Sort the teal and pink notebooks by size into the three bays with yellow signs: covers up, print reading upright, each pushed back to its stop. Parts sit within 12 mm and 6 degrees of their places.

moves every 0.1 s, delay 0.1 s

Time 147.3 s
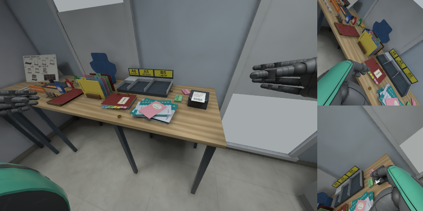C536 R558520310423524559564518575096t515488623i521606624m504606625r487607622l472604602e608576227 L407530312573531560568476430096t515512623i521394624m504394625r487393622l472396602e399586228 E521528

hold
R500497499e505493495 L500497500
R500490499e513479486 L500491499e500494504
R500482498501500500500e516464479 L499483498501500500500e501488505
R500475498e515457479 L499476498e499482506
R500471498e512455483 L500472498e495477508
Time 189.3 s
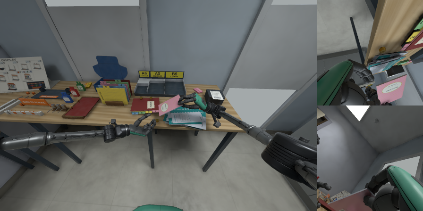C541 R530588363406528520470405496000t515539624i523553626m506553625r489543556l478542551e589567282 L490607351576464554458409499040t515481624i524426625m507425625r490460566l479461560e393553277 E503538

L513512502498499491500t500496500i500504500m500504500
Rt502511496m500493496 L517509505498499491500t500496500i500504500m500504500
L519502509i500504500m500504500
L518494512t500496500i500504500m500504500
L516490513500500500500t500496500i500504500m500504500
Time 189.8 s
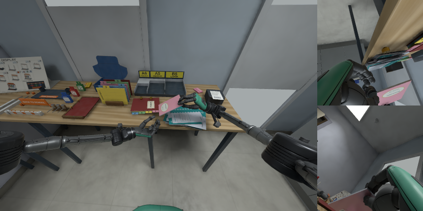C541 R530588363406528520470405496000t515538624i523553625m507553625r489543556l478542551e590567282 L497611353570456556447415500026t515474624i524433625m507432625r490460566l479461560e399561280 E503538

L515489512t500496500i500504500m500504500
L514490511t500496500i500504500m500504500
L512491509t500496500i500504500m500504500
L507495506t500496500i500504500m500504500
Lt500496500i500505500m500504500
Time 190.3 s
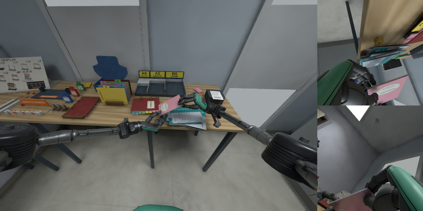C541 R530588363406528520470405496000t515538624i523553625m507553625r489543556l478542551e589567282 L505606360570456556447415500013t515467624i524440625m507439625r490460566l479461560e405560285 E503538

Lt500496500i500505500m500505500
Lt500496500i500505500m500505500
Lt500496500i500505500m500505500
Lt500496500i500505500m500505500
Lt500498499i500501499m499501499
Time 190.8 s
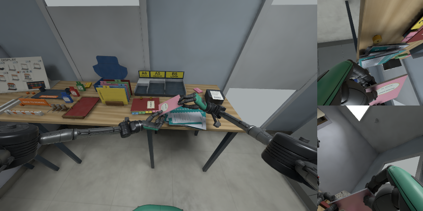C541 R531588363406528520470405496000t515538624i523553625m507553625r489543556l478542551e590567282 L505605360570456556447415500002t515463625i524446626m507445625r490460566l479461560e405560285 E503538

Lt500492497i499503498m499502498r500500498l500500499
Lt501486494i498505497m499504497r500500497l501500497
Lt501485494i498506497m500506497r500500497
Lt502487495i498507497r500500497l501500497
Lr500500497
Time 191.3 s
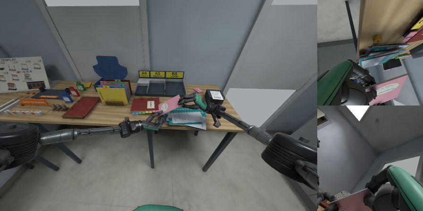C541 R530588363406528520470405496000t515538624i523552625m507553625r489543556l478542551e589567282 L505605360570456556447415500000t515461624i523446625m506446625r490460563l479461557e405560285 E503538

Rt501507498i499495498m499495498 Li499507498r500500497l500500498
Rt500502500i500499500m500499500 Lr500500497l500500498
Rt500499500i500501500m500501500
Rt500499500i500501500m500501500 Lr500499497l500499498
Rt500498499i500502499m500502499
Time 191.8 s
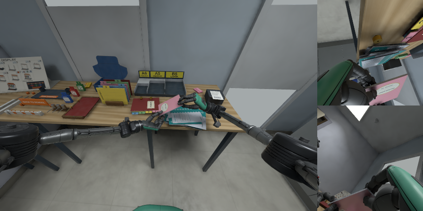C541 R530588363406528520470405496002t515537624i524554626m507554626r489543556l478542551e589567282 L505606360570456556447415500000t516461624i524447625m507446625r490460559l479461554e405560285 E503538

Rt500498500i500503500m500503500
Rt500493500i500509500m500508500r500499502l500499501 Lr499499499l500499499
Rt500488500i500514500m500513500r501497503l501497503
Rt501484500i500517500m500516500r500498506l501497504
Rm500512500r500499504l501499505 Lr500499499l500499499
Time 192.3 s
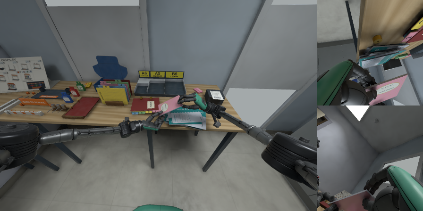C541 R531588363406528520471405496018t514530624i524563625m507563625r490541557l478541552e589567282 L505606360570456556447415500000t516461624i524447625m507446625r490458557l478459552e405560285 E503538

Rt500494500r500500503l501500503
Rr500500502
Rr500500502l500500502
Rr500500502
Rr500500502l500500502
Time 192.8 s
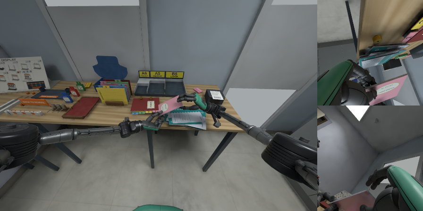C541 R530588363406528520471405496042t515518624i524575626m507575625r490540563l479539557e589567282 L505606360570456556447415500000t516461624i524447625m507446625r490458556l478458551e405560285 E503538

Rr500500502
Rr500500502l501500501
hold
R504498499
R514495497
R525492494
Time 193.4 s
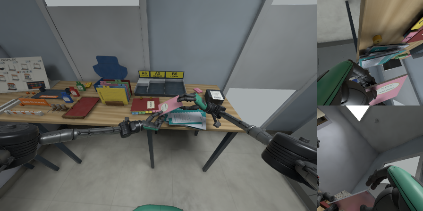C541 R531588363406528520470405496042t515518624i524575626m507575625r490540566l479539559e590567281 L505606360570456556447415500000t516461624i524447625m507446625r490458556l478458551e405560285 E503538

R529491493
R528492493499502499500
R520496493497506496500
R514500492494511493500
R509502490493514491500
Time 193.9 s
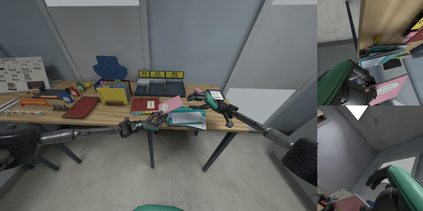C541 R544584360408531523468405499042t515518624i524575626m507575625r490540566l479539559e600565275 L505606360570456556447415500000t516461624i524447625m507446625r490458556l478458551e405560285 E503538

R508501490493516491500 L498499499500498500500
R507501491493516491500 L494498498499492502500
R506502492494515492500 L490497497497487503500
R505501493495513493500 L489496496497486504500
R504501494496511494500 L491495496498489504500
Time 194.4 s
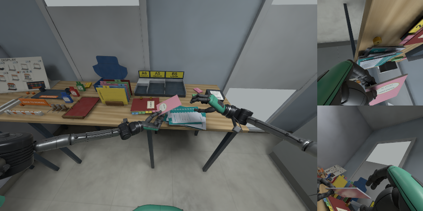C541 R548586356423549541456413521042t515518624i524575626m507575625r490540566l479539559e617559258 L503605360565459564449414497000t516461624i524447625m507446625r490458556l478458551e401566278 E503538

R504501495496510494500 L489496498498489504500
R505501495495512493500 L485495500498486504500e526551447
R506501494494515492500 L480497500497482505500
R506501493494517491500 L480496500497481505500e534534458
R505502492495517491500 L481496500497481505500e533526467
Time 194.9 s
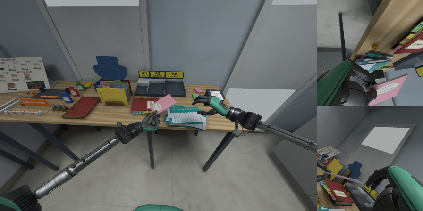C541 R551588354440561552452421539042t515518624i524575626m507575625r490540566l479539559e623553248 L497604359552468579458410491000t516461624i524447625m507446625r490458556l478458551e410592252 E503538

R505502493495517491500 L483495500497481504500e531519475
R504503493494516491500 L484495500497481504500e529515481
R504504493494516492500 L485495499497481504500e527511486
R506505491495517493500e493531478 L486494499497481505500e529510488
R513506488496518497500e489537470 L486493499498481505500
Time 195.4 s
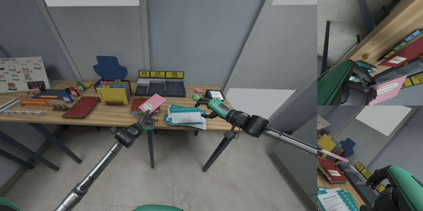C541 R555590350470575559457434562042t515518624i524575626m507575625r490540566l479539559e625559236 L485603358523478595472405485000t516461624i524447625m507446625r490458556l478458551e427603239 E503538

R520509484498519502500e485538463 L487494499497482504500e528507495
R523511482499520504500 L487494499497482504500e520503503
R523511481500520504500 L487494500497482505500e514501509
R519509484500517503500 L487496500497482505500t502488496i498508497r500499500e511500512
R514507489500512503500 L486496500497482505500e508499515
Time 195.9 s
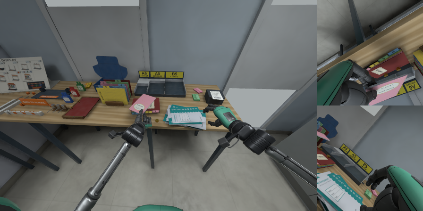C541 R565594343486577563480436574042t515518624i524575626m507575625r490540566l479539559e617573220 L477602358497484599485402484000t516461624i524447625m507446625r490458556l478458551e435604239 E503538

R507504495500507502500 L486495500497482505500e507498518
L486496500497482505500e506498520
L486497500497482505500e505496522
R500499500 L486497500496483505500e504495523
R500499500 L488497500497486504500e503495520
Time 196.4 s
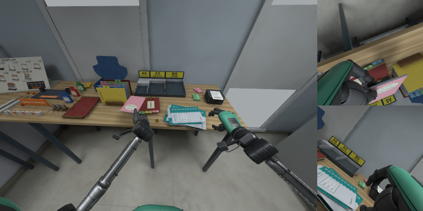C541 R569596340492577564491436576042t515518624i524575626m507575625r490540566l479539559e611579214 L469600358467488594499401487000t515462624i524447625m507446625r490457556l478458551e439603248 E503538

L491498500498489503500e503496515
L495499500e502497509
L498499500500498500500
hold
hold
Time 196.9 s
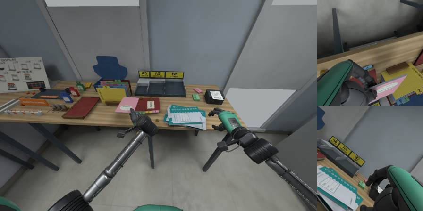C541 R569596340492577564491436576042t515518624i524575626m507575625r490540566l479539559e612579214 L464599357453489588505401491000t515462624i524447625m507446624r490457556l478458551e439602254 E503538

hold
B503500500
B508499500
B515497500
B521496500
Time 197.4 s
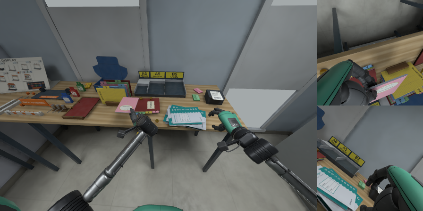C540 R569596340492576564491436576042t515518624i524575626m507575625r490540566l479539559e612579216 L464599358453489588505401490000t515462624i524447625m507446624r490457556l478458551e440602256 E503538

B527495500
B533495500
B537494500
B540494500
B543493500
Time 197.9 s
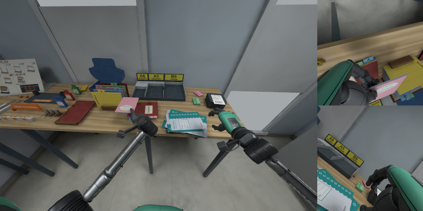C541 R569596340492577564491436576042t515518624i524575626m507575625r490540566l479539559e612579214 L464599358453489588505401490000t515462624i524447625m507446624r490457556l478458551e439602255 E503538

B545492500
L501500501 B546492500
B546492500
B545493500
B543493501
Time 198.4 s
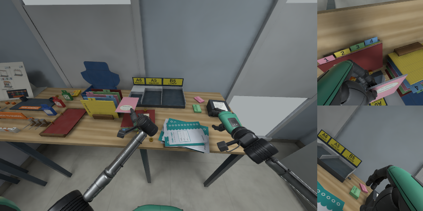C541 R569596340492577564491436576042t515518624i524575626m507575625r490540566l479539559e611579214 L464599358453489588505401491000t515462624i524447625m507446624r490457556l478458551e439602254 E503538

B540494501
B536494500
B531495500
B526496500
B520497500
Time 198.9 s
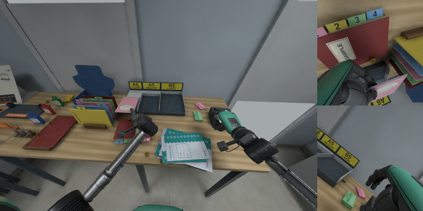C541 R569596340492577564491436576042t515518624i524575626m507575625r490540566l479539559e612579214 L464599357453490588505401491000t515462624i524447625m507446624r490457556l478458551e440602255 E503538

B514497500
B507498500
hold
hold
hold
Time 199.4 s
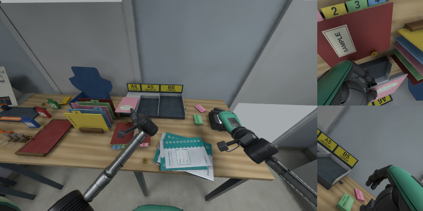C541 R569596340492577564491436576042t515518624i524575626m507575625r490540566l479539559e611579213 L464599357453489588505401491000t515462624i524447625m507446624r490457556l478458551e439602254 E503538

hold
hold
hold
hold
hold
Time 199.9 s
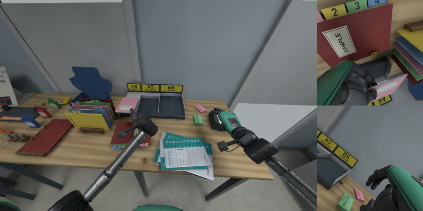C541 R569596340492577564491436576042t515518624i524575626m507575625r490540566l479539559e612579213 L464599357453489588505401491000t515462624i524447625m507446624r490457556l478458551e440602254 E503538

L499498502498500498500
L497498506496501497500e496496510
L495496511493501494500e492492518
L493495514489501492500e492489524
L491493517487501490500e494487527
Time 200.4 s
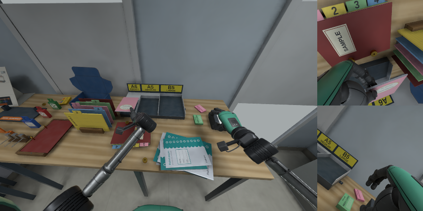C541 R569596340492577564491436576042t515518624i524575626m507575625r490540566l479539559e612579214 L463599360454496589500400496000t515462624i524447625m507446624r490457556l478458551e438600258 E503538

L491493517487501489500e493486528
L491493517487501489500e494484527
L492494517487501490500e499485524
L493498516488500491500
L496504514489499492500e503488518
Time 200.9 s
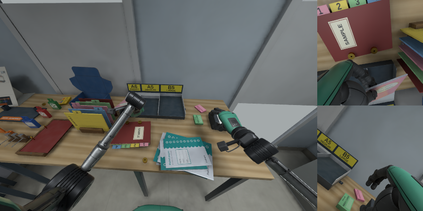C541 R569596340492577564491436576042t515518624i524575626m507575625r490540566l479539559e612579214 L459597369457525587482403519000t515462624i524448625m507446624r490457556l478458551e435593271 E503538

L499510511490498493500e499487517
L500513509491497495500e497487515
L500510505495495497500e498490511
L500503502498493499500e500494507
L501500500500493500500t502486495m499504498
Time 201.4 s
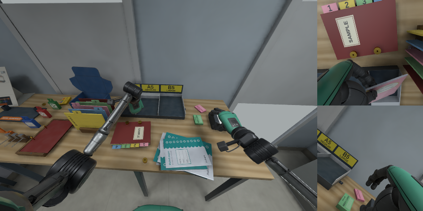C541 R569596340492577564491436576042t515518624i524575626m507575625r490540566l479539559e612579214 L458602374456543579471410533000t515462624i524448625m507446624r490457556l478458551e436587279 E503538

L502499500500493500500
L502499501500493499500
L501500501500492500500e502494506
L501500501500492500500
L501499501501492500500e500493507
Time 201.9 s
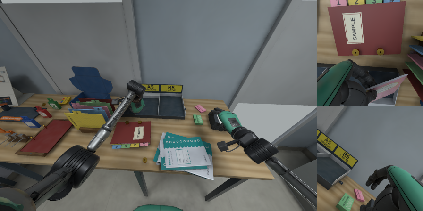C541 R569596340492577564491436576042t515518624i524575626m507575625r490540566l479539559e612579214 L458602374446544572466411529000t515462624i524448625m506446625r490457556l478458551e438585282 E503538

L501499500501493500500
L501499500500493500500e500493507
L501500501500493500500
L500501501499493500500e501492507
L500504500496499502500e497491507
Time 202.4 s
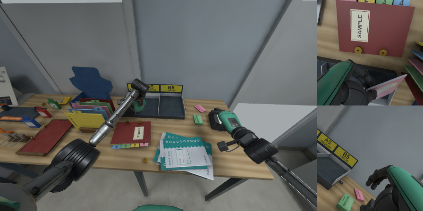C541 R569596340492577564491436576042t515518624i524575626m507575625r490540566l479539559e612579214 L458602374437543564463410524000t515462624i524447625m506446624r490457556l478458551e439581286 E503538

L500507500493505504500e493490508
L499510500491508505500e496492506
L499510500491509505500
L499509500491509505500
L499510499491509505500
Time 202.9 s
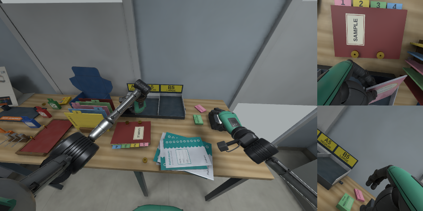C541 R569596340492577564491436576042t515518624i524575626m507575625r490540566l479539559e612579214 L458606374439547564472412538000t515462624i524447625m506447624r490457556l478458551e437577289 E503538

L499510500490509505500
L499510500491509504500
L499511500493510500500
L498511499494512494500
L497512499494512491500
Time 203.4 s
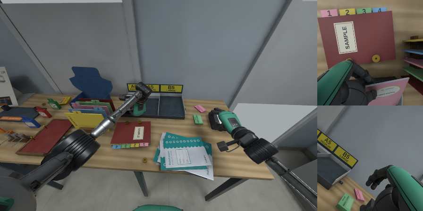C541 R569596340492577564491436576042t515518624i524575626m507575625r490540566l479539559e612579214 L458611374446553566484417554000t515461624i524447625m506446625r490457556l478458551e438576290 E503538

L496511499495512490500
L497509500496510492500
L498507500497507494500t501488496i498509496m500506497
L500504500498504497500
hold
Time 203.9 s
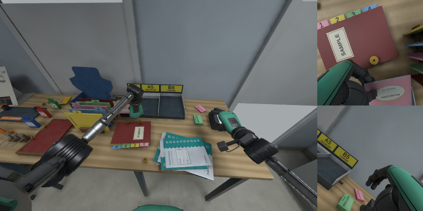C541 R569596340492577564491436576042t515518624i524575626m507575625r490540566l479539559e612579214 L457617374467565569483424563000t516461624i524446626m506445625r490457556l478458551e432578287 E503538

hold
hold
L500500500500499499500t500494498i498505498m499503499
L500500500501499498500t500499500i500501500m499500500
L500500500501498497500t500501500i500499500m500499500
L500500500501496496500t500502500i500499500m501499500
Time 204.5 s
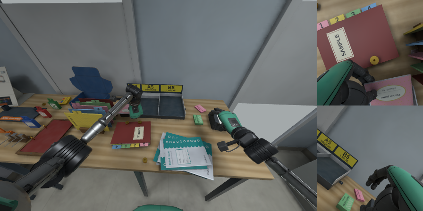C541 R569596340492577564491436576042t515518624i524575626m507575625r490540566l479539559e612579214 L457618374469565569482424563002t516461624i524445626m506444626r490457556l478458551e432578287 E503538

L501500499501496495500t500502499i500498499m501498499
L504499497501496496500t500503500i500497500m500498499
L510499494500498497500t500505500i500494500m500495499r500502503l501502502
L516499490499499498500t499504501m499496500r500503504l500501503
L519499488498500499500r500502507l500502506
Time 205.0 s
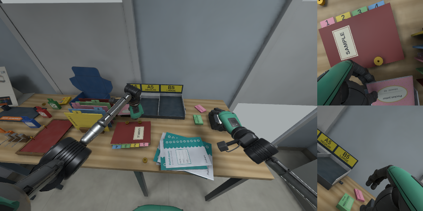C541 R569596340492577564491436576042t515518624i524575626m507575625r490540566l479539559e612579214 L460618373469566568473425561010t516466624i524441626m507441625r490458557l478459551e432580285 E503538

L519499487498500499500l500501504
L515500490498500499500i499500500r500500504
L511500493r500500502l501500502
Lr500500502
L502500499
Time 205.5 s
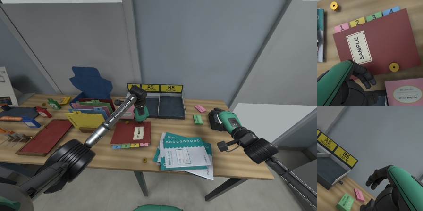C541 R569596340492577564491436576042t515518624i524575626m507575625r490540566l479539559e612579214 L468618367470569566472427563015t515468625i524438625m506438625r490460564l478461557e435581285 E503538

Lr500500501l500500501
Ll500500501
L499499500499500500500
L495499499499503500500
L490499499499507500500
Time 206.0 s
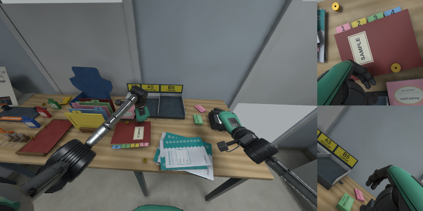C541 R569596340492577564491436576042t515518624i524575626m507575625r490540566l479539559e612579214 L468618367471569566472428563015t515468625i523438625m506438625r490460566l479461559e435581285 E503538

L482500499498512499500
L475499499497516499500
L472500499496519500500
L472500499496520500500
L472499500496520500500
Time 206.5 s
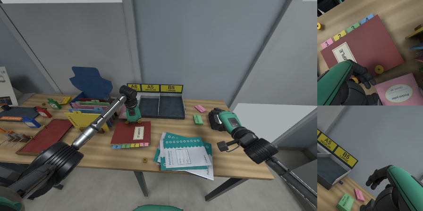C541 R569596340492577564491436576042t515518624i524575626m507575625r490540566l479539559e612579214 L458618367489572568489431572015t515468625i523438625m506438625r490460566l479461559e426581282 E503538

L472499500497519500500
L472499500497519500500e474487497
L474502500496518500500e473484498
L478507502497511500500e480486499
L485513504e491493500
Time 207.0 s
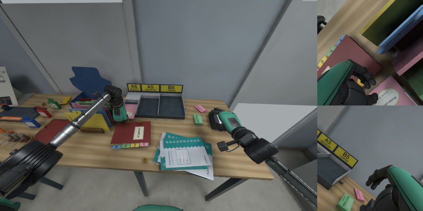C541 R569596340492577564491436576042t515518624i524575626m507575625r490540566l479539559e612579214 L445618366511576564514435575015t515468625i523438625m506438625r490460566l479461559e413575280 E503538

L493510511
L499504517500500500500
L502500521
L502500520
L501500512
